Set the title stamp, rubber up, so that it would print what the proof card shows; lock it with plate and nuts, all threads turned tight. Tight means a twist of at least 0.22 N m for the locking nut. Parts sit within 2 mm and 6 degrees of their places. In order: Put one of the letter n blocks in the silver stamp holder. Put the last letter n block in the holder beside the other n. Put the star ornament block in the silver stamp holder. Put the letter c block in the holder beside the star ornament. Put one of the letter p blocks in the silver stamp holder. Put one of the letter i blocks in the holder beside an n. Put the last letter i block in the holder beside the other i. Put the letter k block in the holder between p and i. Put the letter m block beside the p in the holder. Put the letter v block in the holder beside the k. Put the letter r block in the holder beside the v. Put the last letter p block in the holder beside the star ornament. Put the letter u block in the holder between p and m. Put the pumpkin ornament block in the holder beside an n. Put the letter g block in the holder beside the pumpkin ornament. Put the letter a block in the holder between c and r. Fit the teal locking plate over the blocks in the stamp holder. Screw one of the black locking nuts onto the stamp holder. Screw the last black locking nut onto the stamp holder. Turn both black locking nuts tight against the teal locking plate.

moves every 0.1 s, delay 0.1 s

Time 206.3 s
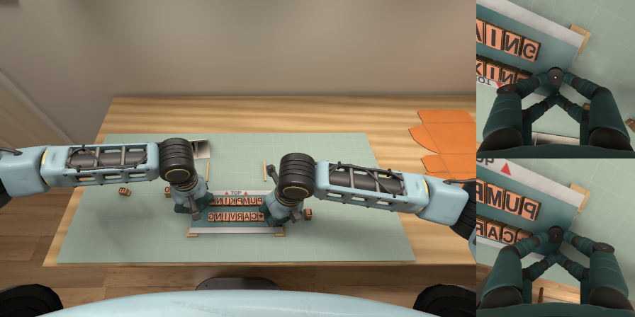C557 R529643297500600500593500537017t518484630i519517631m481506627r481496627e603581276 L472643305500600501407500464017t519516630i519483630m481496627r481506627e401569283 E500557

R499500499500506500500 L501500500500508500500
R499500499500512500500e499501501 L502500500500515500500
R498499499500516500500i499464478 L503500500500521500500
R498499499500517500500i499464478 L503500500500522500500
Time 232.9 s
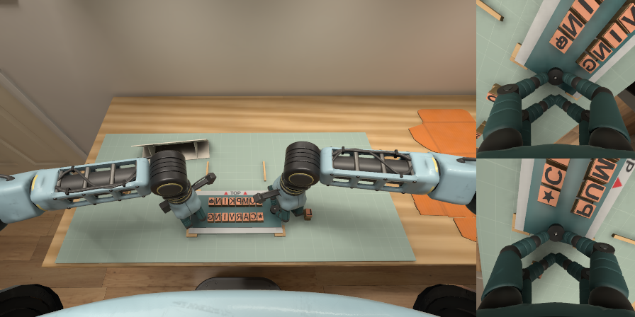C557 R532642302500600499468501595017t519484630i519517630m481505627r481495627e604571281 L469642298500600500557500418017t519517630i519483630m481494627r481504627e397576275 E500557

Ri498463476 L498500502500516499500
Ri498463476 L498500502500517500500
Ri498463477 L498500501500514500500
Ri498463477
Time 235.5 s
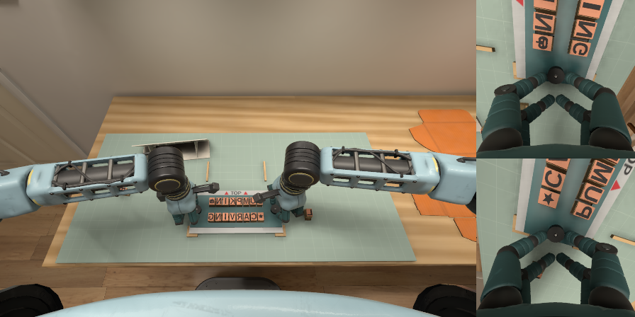C557 R532642302500600499467501595027t519479631i519522631m481510628r481490628e604571282 L469642300501600501515501401027t520522630i519479631m481490627r481510628e397574275 E500557

R500480499t500499500i500500501m500509502 L501480499m500491502r500510502
R503471499500504500500t500501500i500498500r500494501 L498471500500496501500t500499500m500494501
R508463500500510500500m500503501r500497501 L493463501499490500500t500499501
R515456500500521500500e516479494 L484456503499480500500m500498501e486479496
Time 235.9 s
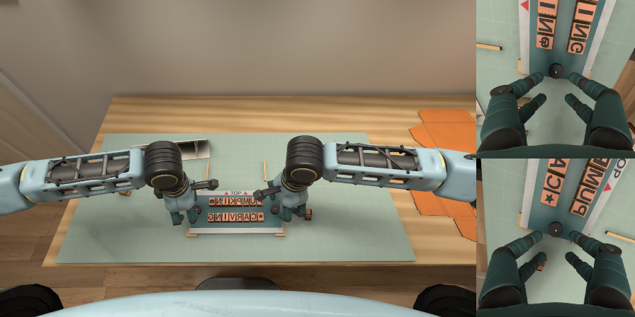C557 R532636302500600500468500595036t519474631i519526631m481523631r481477630e605569282 L468636300500600501516501401035t519526630i519475631m481477630r481523631e396572276 E500557

R524450501500532500500 L473450506500468500500
R532453501500541500500m500501500r500499500 L466453507500458500500r500501500
R537464501500547500500 L461464507500453501500
R535478500500544499500 L464477506499456500500
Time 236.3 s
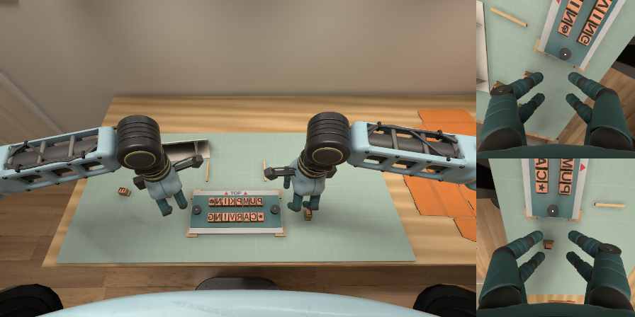C557 R539621303499600500499500600035t519474631i519526631m481525631r481475631e612562278 L461621301501600501545500411035t519525631i519475631m481475631r481525631e390565272 E500557

R529489500499536499500 L470489505499465501500
R520496500499524499500 L480496503500476500500
L489499502
hold
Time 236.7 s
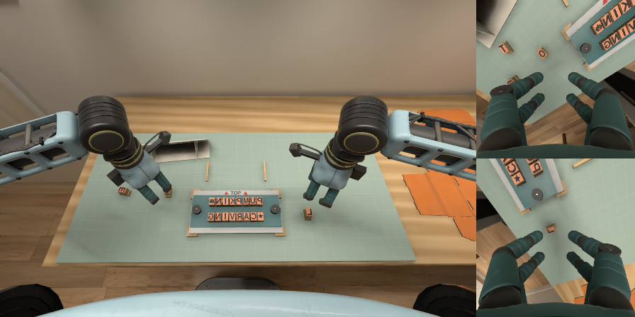C557 R549615303500600500541500591035t519474631i519526631m481525631r481474631e618558271 L451615304501600500579500438034t519525631i519475631m481475631r481525631e384560266 E500557

hold
hold
hold
hold
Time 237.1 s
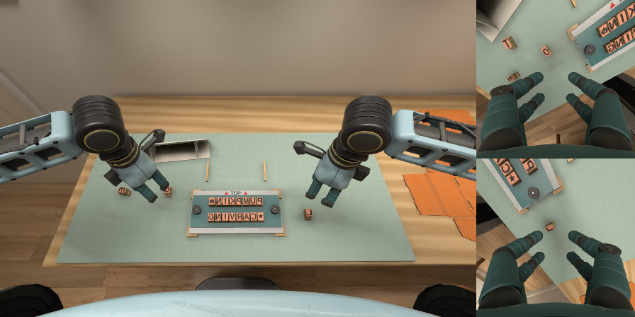C557 R550615303500600499545501589035t519474631i519526631m481525631r481474631e619558270 L450615304501600501581500442034t519525631i519475631m481475631r481525631e384560265 E500557

hold
hold
hold
hold
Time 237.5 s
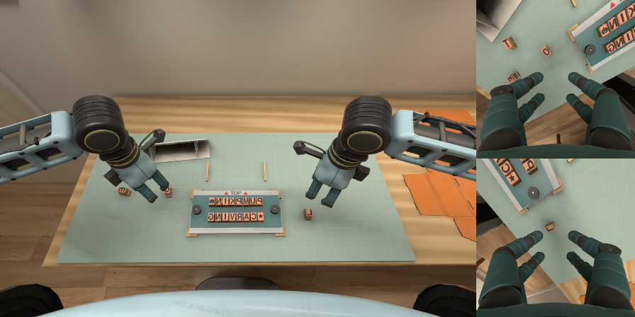C557 R550615303500600499545500589035t519474631i519526631m481525631r481474631e619558270 L450615304500600501581500442034t519525631i519475631m481475631r481525631e384560265 E500557

hold
hold
hold
hold
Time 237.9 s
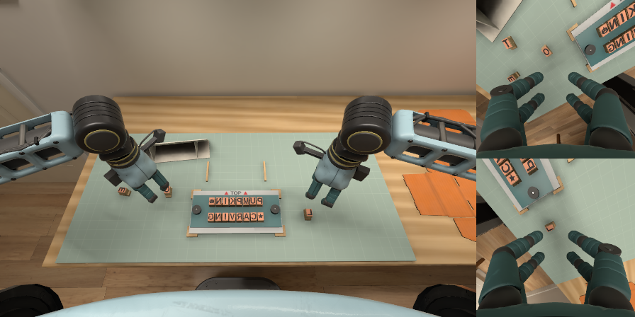C557 R550615303500600499545500589035t519474631i519526631m481525631r481474631e619558270 L450615304500600501581500442034t519525631i519475631m481475631r481525631e384560265 E500557

done
